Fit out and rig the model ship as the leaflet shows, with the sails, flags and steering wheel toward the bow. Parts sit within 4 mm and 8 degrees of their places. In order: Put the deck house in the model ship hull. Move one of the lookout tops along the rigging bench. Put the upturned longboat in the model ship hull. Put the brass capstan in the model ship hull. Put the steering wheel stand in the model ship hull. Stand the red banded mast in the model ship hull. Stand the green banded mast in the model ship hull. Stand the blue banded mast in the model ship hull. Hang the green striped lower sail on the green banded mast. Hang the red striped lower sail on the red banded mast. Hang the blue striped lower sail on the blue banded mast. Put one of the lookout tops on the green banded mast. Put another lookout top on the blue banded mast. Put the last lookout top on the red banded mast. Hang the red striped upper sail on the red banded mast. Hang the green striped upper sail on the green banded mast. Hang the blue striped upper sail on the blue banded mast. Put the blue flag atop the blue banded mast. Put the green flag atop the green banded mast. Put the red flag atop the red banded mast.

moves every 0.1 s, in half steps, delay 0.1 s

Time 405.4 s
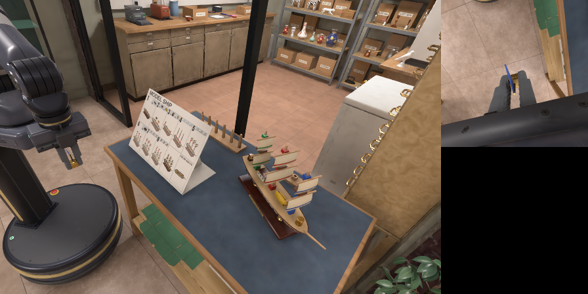C538 R416609361500600500570500571015e353525414

B533437553
B533436554
B534435556
B534435556
B534434556
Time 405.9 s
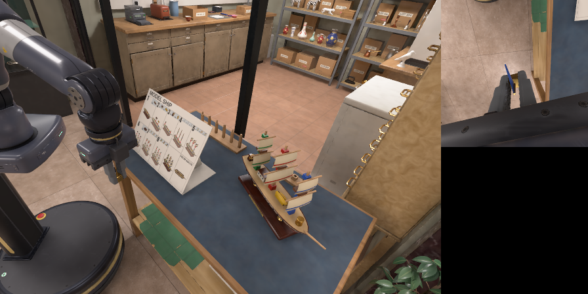C538 R447609352500600500554500584015e374525390

B534433556
B535433556
B535434556
B534436555
B533436554
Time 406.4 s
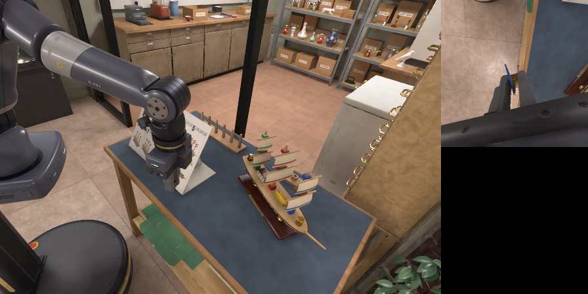C538 R481609349499600500535500594015e401525372

B532438553
B531439552
B530441550
B530442548
B528446546
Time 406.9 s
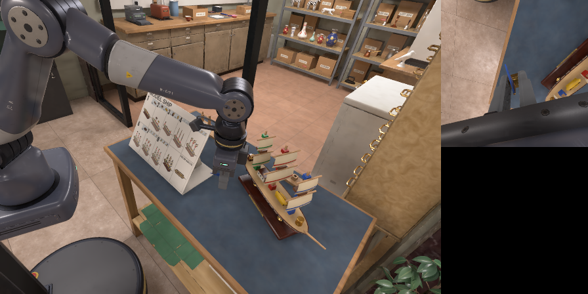C538 R511609353499600500516500599015e430525360

B527448545
B525451542
B523454538
B521457536
B519460534
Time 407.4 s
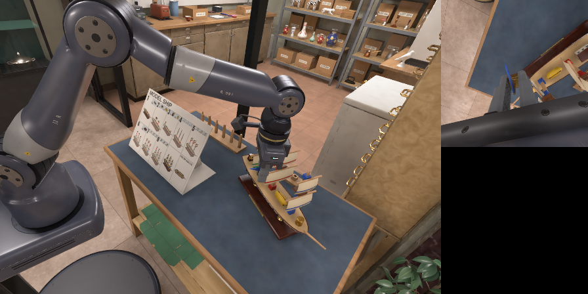C538 R535609361499600500500500600015e454525354

B518464530
B516468527
B513472523
B511476520
B510480516
